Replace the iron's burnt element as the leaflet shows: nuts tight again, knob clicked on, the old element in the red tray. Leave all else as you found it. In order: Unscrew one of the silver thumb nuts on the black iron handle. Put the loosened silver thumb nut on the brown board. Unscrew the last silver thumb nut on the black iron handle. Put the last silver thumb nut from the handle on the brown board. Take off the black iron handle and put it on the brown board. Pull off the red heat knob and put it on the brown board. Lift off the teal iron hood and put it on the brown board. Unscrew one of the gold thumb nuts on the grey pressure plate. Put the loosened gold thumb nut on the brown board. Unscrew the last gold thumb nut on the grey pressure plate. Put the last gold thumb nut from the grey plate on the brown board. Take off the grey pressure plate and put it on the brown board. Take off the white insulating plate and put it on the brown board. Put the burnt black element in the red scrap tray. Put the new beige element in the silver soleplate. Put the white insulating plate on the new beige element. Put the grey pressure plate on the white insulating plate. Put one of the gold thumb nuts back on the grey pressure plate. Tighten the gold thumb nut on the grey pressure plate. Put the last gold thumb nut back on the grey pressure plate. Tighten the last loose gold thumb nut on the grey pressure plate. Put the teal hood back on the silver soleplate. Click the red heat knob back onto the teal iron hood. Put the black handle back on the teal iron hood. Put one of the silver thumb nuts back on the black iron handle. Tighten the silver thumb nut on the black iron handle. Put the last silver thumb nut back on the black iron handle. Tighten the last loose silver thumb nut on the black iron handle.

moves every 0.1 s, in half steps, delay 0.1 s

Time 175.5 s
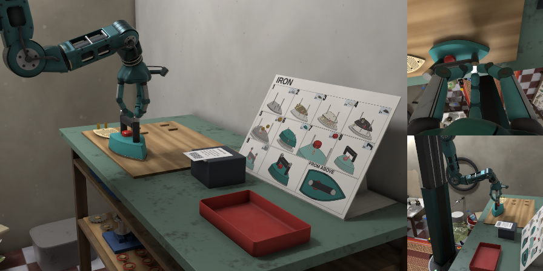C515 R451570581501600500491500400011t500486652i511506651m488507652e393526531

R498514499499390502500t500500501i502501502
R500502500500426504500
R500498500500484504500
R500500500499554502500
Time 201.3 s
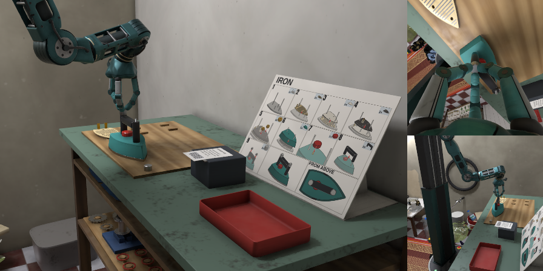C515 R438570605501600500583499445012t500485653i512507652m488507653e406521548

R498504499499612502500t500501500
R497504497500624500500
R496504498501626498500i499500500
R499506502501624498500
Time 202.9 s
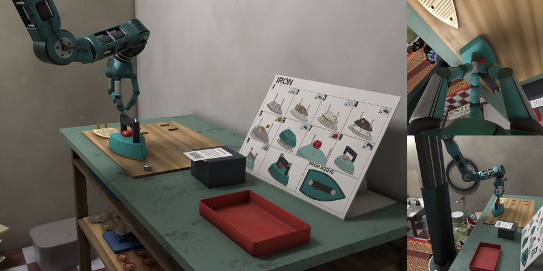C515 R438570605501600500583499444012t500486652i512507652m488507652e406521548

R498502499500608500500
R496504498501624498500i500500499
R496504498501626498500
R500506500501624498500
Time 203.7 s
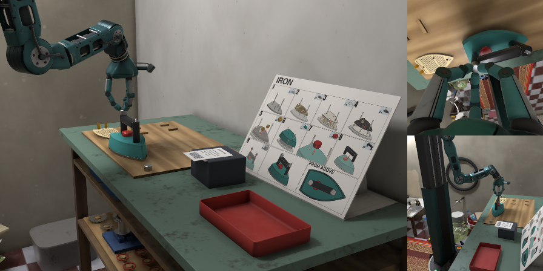C515 R438570605500600501465500406011t500487652i512507652m488507652e392526536

R501520498498394499500m500500501
R503520499497376501500i499500501
R503520499499370502500
R503520499499370502500m499500501
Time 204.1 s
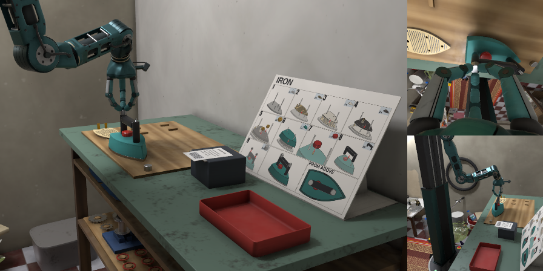C515 R438571605501600500525500403011t500486652i512507652m488507652e398524540

R500520500501398503500
R500520500501446503500
Ri500500501
Rm499500502
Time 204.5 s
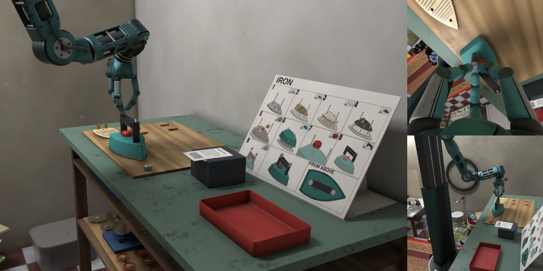C515 R438571605501600501580500440011t500486652i512507652m488507652e406521547

hold
R502514501497492501500
R502504501497482501500
R502500501499508502500
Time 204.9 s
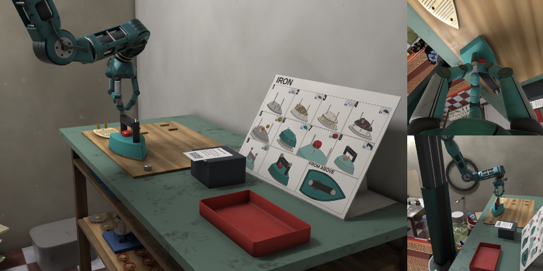C515 R438570605501600500582499443011t500486652i512507653m488507653e406520548

R500500500501564503500
R499502497500606500500
R497504497501622498500
R496504498501624498500i500500499m501500499
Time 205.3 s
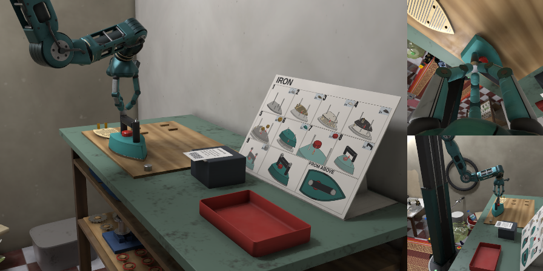C515 R438570605500600499555499416012t500486652i512507653m487507654e402523544

R497506501501626498500
R500512504503604499500
R500522504503564499500
R500524500501504498500
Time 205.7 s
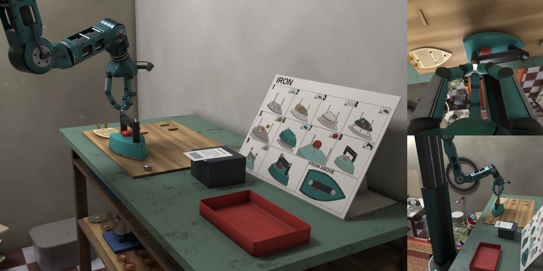C515 R438570605500600500474500403011t500486652i512507652m488507653e393525537

R499522497498440499500i500500501
R501520498497396501500
R500520500497376501500
R500520500499372502500
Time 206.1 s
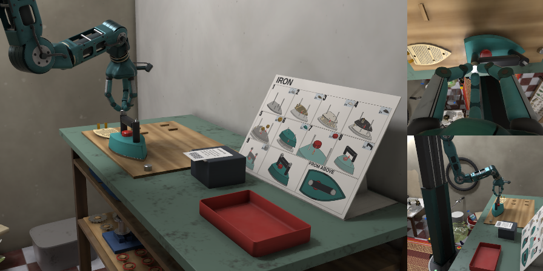C515 R438571605501600500501500400011t500486652i511506651m488507652e395525538

R500520500499370502500
R500514500498388504500m501499500
R500504500498426504500i502501502
R500498500498486504500i502501502
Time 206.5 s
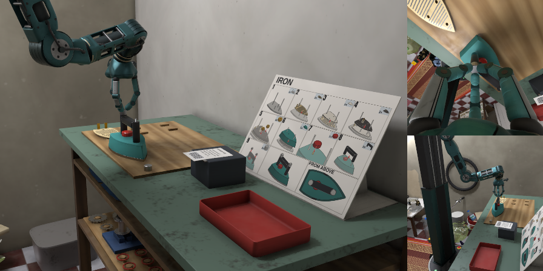C515 R438571605501600500576499435011t500486652i511506652m487507653e405521547

R500500500499554502500i502501502
R498502499500602500500i501500500
R496502498502622501500i499500499
R496504498503626499500
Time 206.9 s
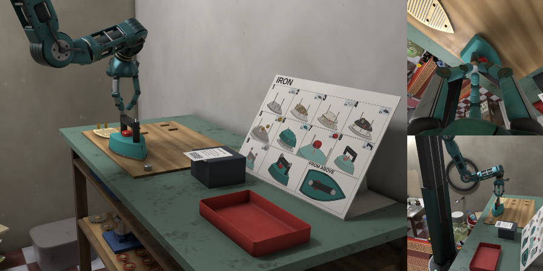C515 R438570605500600499557499418012t500486652i513508654m488507653e402523544

R498506499501626498500
R501512503501606498500
R500520504501568498500
R499524502501512498500
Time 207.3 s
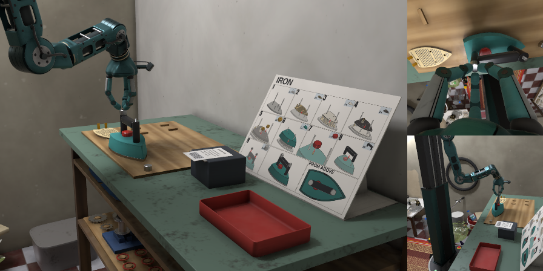C515 R438570605500600500469500405011t500486652i512507653m488507653e393525537

R500522500500446500500
R501522498497400501500m499500501
R503520499497378501500
R502520501499372502500
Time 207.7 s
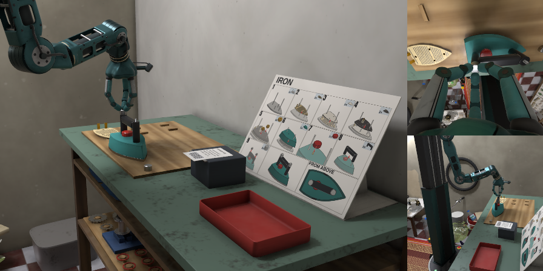C515 R437570605500600500499500400011t500486652i512507652m489506652e395525538

R502520501499370502500i499499500
R502516501501386503500
R502504501501424503500m499501502
R502498501499478502500
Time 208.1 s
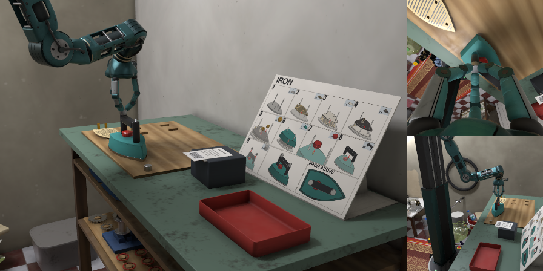C515 R437570605501600500575499434011t500486652i512507652m488507652e405521547

R502500501499546502500
R498502499500598500500
R495504496500622500500
R495504498502624501500i501500500m501500499
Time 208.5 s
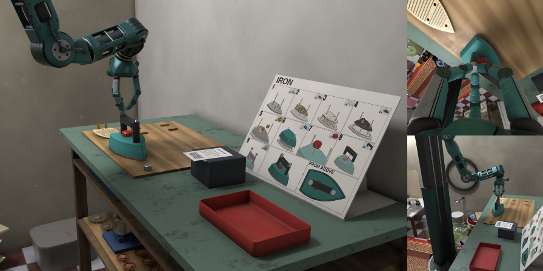C515 R438570605500600499559499419011t500486652i511507652m487507654e403522544

R497506501503624499500
R501510503501610498500
R501520503501574498500
R501524503501520498500
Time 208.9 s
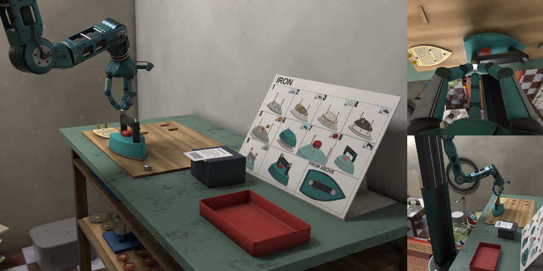C515 R438570605499600500477500403011t500486652i512507652m488507653e393525537

R498522499500452500500
R498520499498402499500
R500520500497378501500m500500501
R500520500499372502500
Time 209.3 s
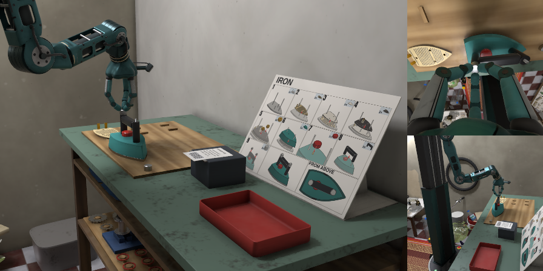C515 R438570605501600500497500400011t500486652i512507652m488507652e395525538

R501520498499372502500
R501516498499384502500
R502506501498418504500i499500501
R502498501500470504500
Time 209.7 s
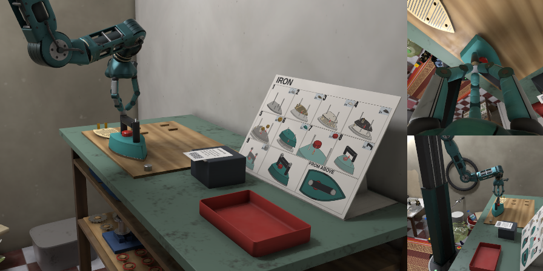C515 R437570605502600500574499433011t500486652i512507652m488507652e404522546

R502498501501540503500m500500501
R498502499500596500500
R496504498500620500500
R496504498500624500500
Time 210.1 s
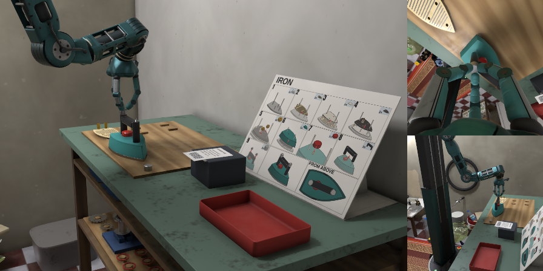C515 R438569605500600499551499414011t500486652i512507653m488507653e400523542

R498506499501624498500m500500499
R499510502501614498500
R501520503503578499500
R501524503501526498500
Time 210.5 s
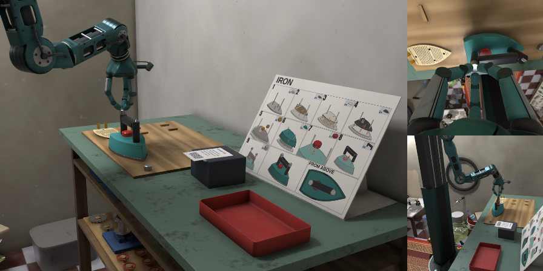C515 R438570605500600499479499402010t500486652i512507653m488507652e394525537

R498522499500458500500
R498522499498418499500i501501500
R499520502499434502500
hold
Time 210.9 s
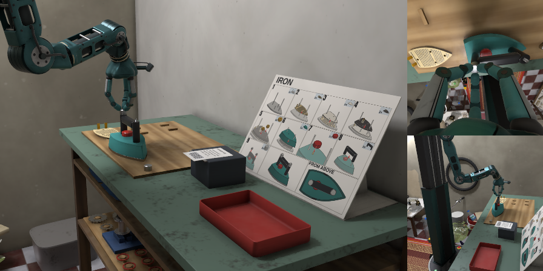C515 R438570605501600501492501400011t500486652i511507652m488507652e394525538

Rm501500501
hold
R500520500500486500500i501501501
R500520500497444501500i501501502
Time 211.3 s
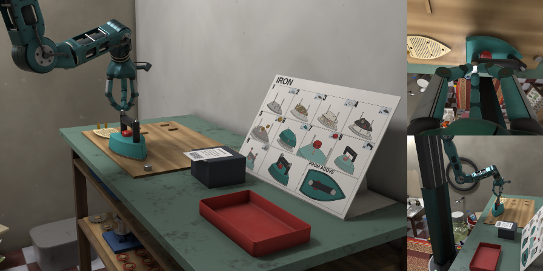C515 R438570605500600501504501400011t500486652i512507652m488507652e396525539

R500520500497400501500t500499501
R500520500499376502500m500500502
R500518500499380502500
R500508500499414502500
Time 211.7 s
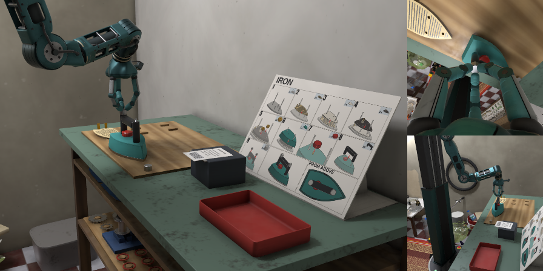C515 R438570605501600500558500418011t500486653i512507652m488507652e402523544

R500500500499464502500
R502500501499534502500t500501500
R500502500499590502500t500501499
R499504497502618501500i499500499m500500499
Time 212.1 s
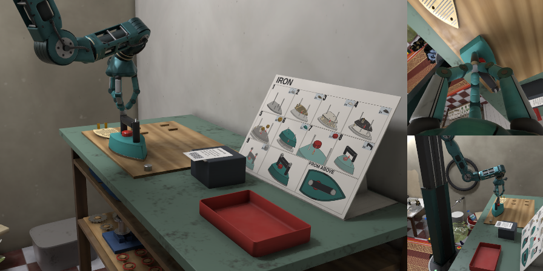C515 R438569605501600499576499435012t500486653i513507653m488507654e405521547

R496506498502624501500
R496506500501624498500m500500499
R499508502501616498500
R501518503503582499500
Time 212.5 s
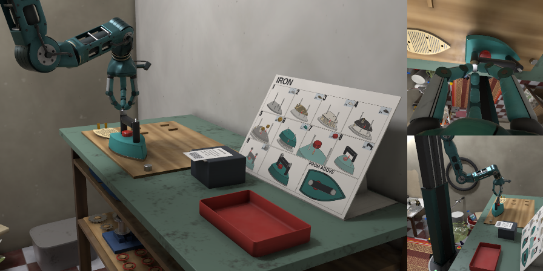C515 R438569604499600499500499400011t500486652i512507652m488507653e396525539

R499526502503534499500
R498522499498466499500
R498522499498410499500
R501520498497380501500
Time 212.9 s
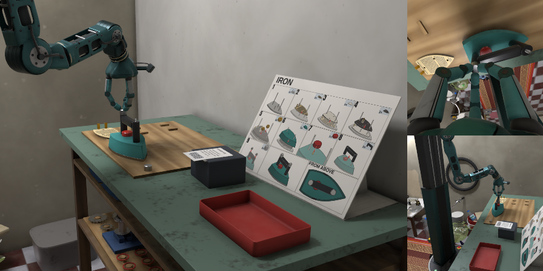C515 R438570605500600501474501403011t500486652i512507652m489506652e393525537

R503520499499372502500
R502520501499372502500
R502518501499376502500
R502508501499410502500t500500501m499501502
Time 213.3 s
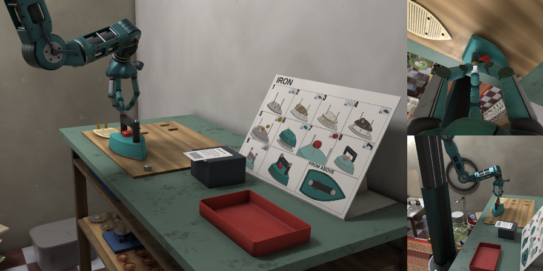C515 R438570605501600500556499417011t500486652i512507652m488507652e402523544

R502498501
R502498501501528503500i499500501
R500500500501586503500
R495504496500616500500t500500499m501500499
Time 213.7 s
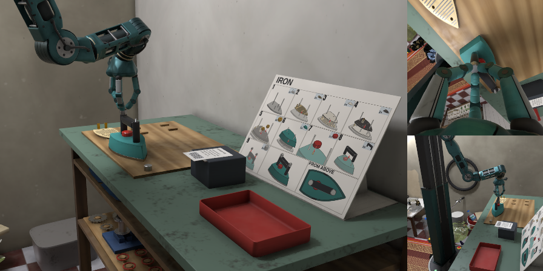C515 R438569605501600500577499437012t500486653i512507653m487508654e405521547

R495504496500624500500
R496506498501626498500i500500499
R499508502501618498500
R500518504501584498500
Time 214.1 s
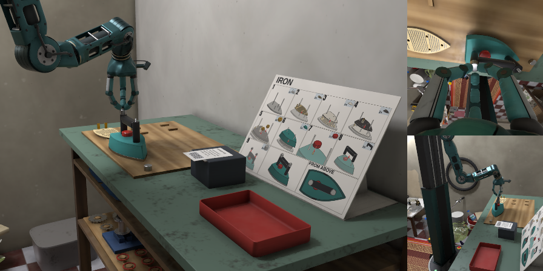C515 R438569604500600499502499400011t500486652i511507653m488507653e396525539

R501526503503540499500
R500522500500472500500
R498520499498414499500
R500520500497382501500i501500501
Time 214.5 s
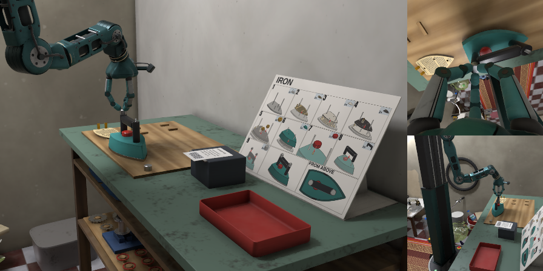C515 R438570605501600500481500402011t500486652i511506651m487507652e394525538

R500520500499374502500i501501502m501499500
R500518500499372502500
R500516500499376502500
R500508500498406504500t500501501i502501502
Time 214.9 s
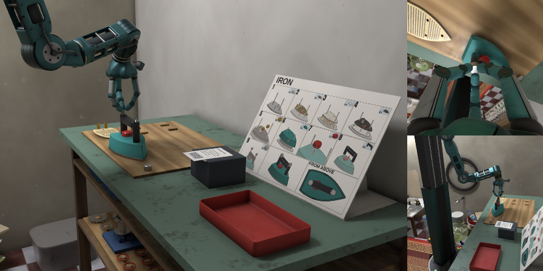C515 R438570605502600500554499416011t500485652i511506652m487507652e401523543

R500498500500450504500m502499500
R500498500501520503500t500502500
R498500499499582502500
R496504498499616502500i500500499
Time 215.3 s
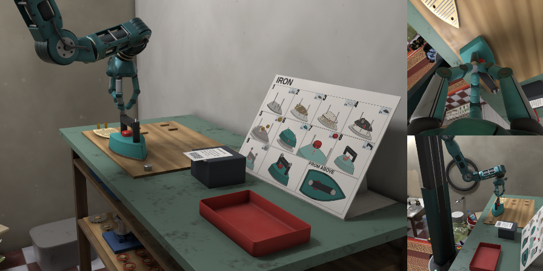C515 R438569605501600500579500438012t500486653i513507653m488507653e405521547

R496504498500624500500t500500499i499500499
R498506499501626498500t500499500m500500499
R499506502501622498500t500499500m499500500
R500516504503588499500
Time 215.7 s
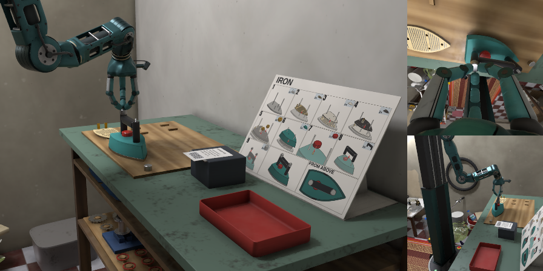C515 R438569604500600499504499400010t500487652i512507653m489506652e396525539

R499524502501544498500
R499524497500478500500
R499522497498420499500
R501522498497384501500
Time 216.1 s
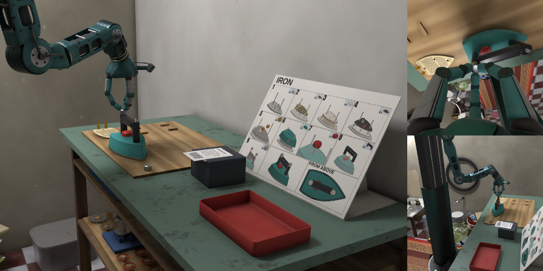C515 R438570605500600501471501404011t500486653i512507652m488507652e393525537

R500520500499374502500
R500520500499372502500
R500518500499374502500t500501500
R500510500499402502500m500500501
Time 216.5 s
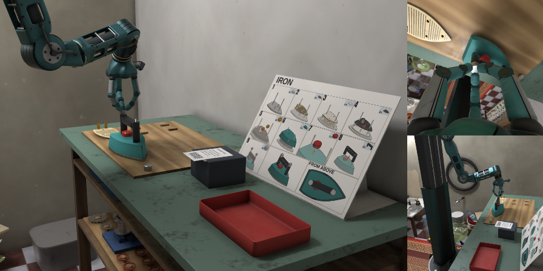C515 R438570605501600500552499415011t500486653i512507652m488507652e401523543

R500500500500444504500i501500502
R500498500499514502500
R500500500499578502500
R496504498500614500500i500500499
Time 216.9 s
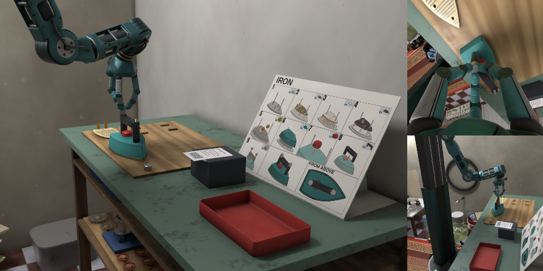C515 R438569605501600500579499439012t500486653i512507653m488507653e406521547

R496504498502624501500
R498504499501624498500i500500499
R500506500501622498500
R501506503503584499500
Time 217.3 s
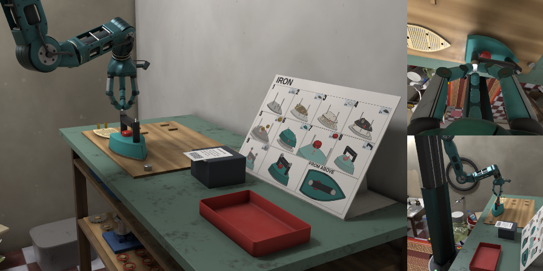C515 R438569604500600499507499400011t500486653i512507652m488507653e396525539

R501506503503538499500
hold
R498506499
hold
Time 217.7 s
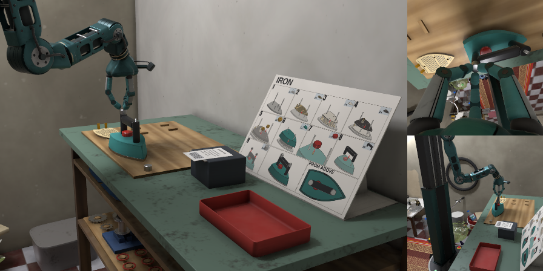C515 R438569605500600501469500405011t500487653i512507652m488507653e393525537

R498516499500506500500
R500526500500512500500
R500524500498478499500
R499520497497424501500
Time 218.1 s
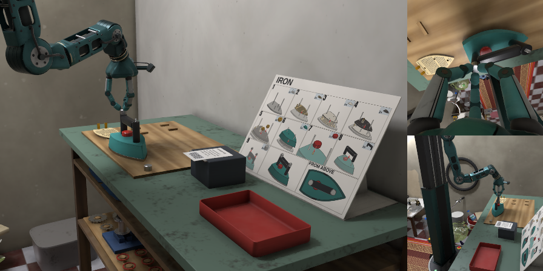C515 R438570605500600501465501406011t500487652i512507652m488507653e392526536

R501520498497388501500
R500520500499376502500i500500501
R501520498499372502500
R501520498499372502500
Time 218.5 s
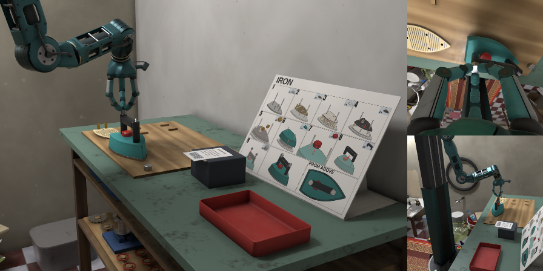C515 R438570605501600500530500405011t500486652i512507652m488507652e398524541

R500512500499400502500
R500502500498442504500t500499500
R502498501498508504500i500500501
R502500501499574502500
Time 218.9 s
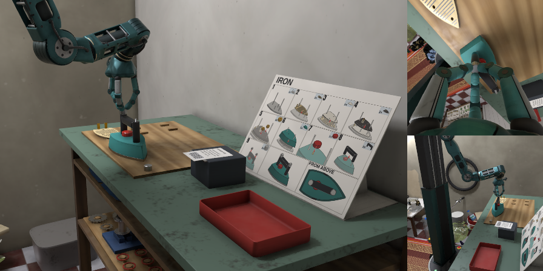C515 R437570605501600500583499445012t500486653i512507652m488507653e406521548

R499504497500612500500t500501500m501500499
R497504497501624498500t500501500
R496504498501626498500
R499506502501624498500i500500499
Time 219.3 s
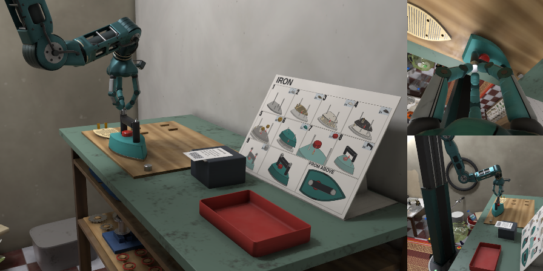C515 R438569605500600499531499405011t500486653i512507653m488507652e399524541

R500514504503596499500
R501524503503556499500
R500524500501492498500
R499520497498430499500i500500501
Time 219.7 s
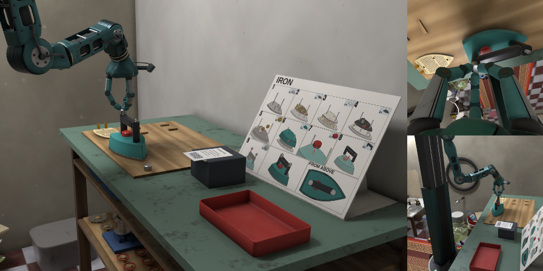C515 R438570605499600500465500406011t500486653i512507652m488507652e393525537

R501520498498390499500m500500501
R502520501499374502500
R500520500499372502500
R500518500499372502500i501501502
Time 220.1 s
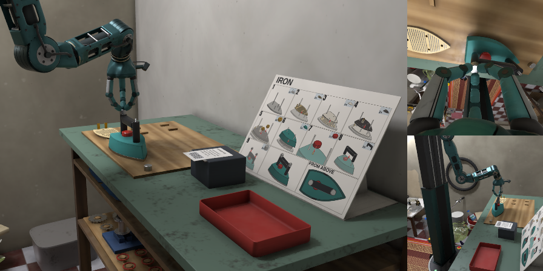C515 R438570605501600500538500408011t500486653i511506651m488507652e401523543

R500512500499396502500
R500502500498434504500
R500498500498500504500i502501502
R500500500499566502500
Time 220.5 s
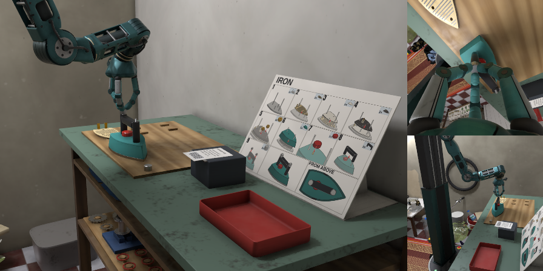C515 R438570605501600500583499444011t500485653i511507652m488507653e406521548

R498502499500610500500i500500499
R496504498501622498500
R496504498501624498500
R500506500501626498500
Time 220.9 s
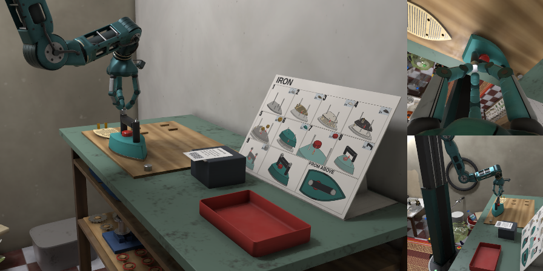C515 R438569605500600499523499403011t500486653i512507652m488507653e397525540

R501512503503600499500
R500524504503560499500
R500524500501498498500
R499520497498434499500
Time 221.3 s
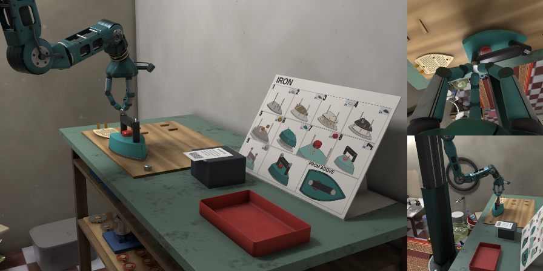C515 R438570605500600500465500406011t500486653i512507652m488507653e393525537

R501520498497392501500
R502520501497376501500i500500501
R500518500499372502500
R500518500499372502500
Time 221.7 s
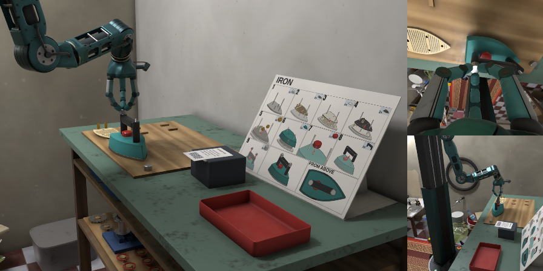C515 R438570605501600500525500403012t500486652i512507652m487507653e398524540

R500512500501392503500
R500502500501430503500i499500501m501499500
R500496500499492502500
R500498500499560502500
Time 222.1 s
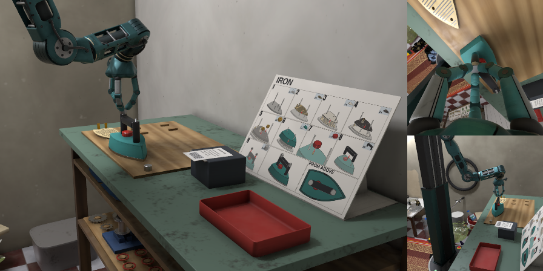C515 R438570605501600501583500444012t500486653i512507653m487507653e406521548

R499502497499606502500
R497504497500624500500
R498504499501626498500
R499506502501626498500i500500499
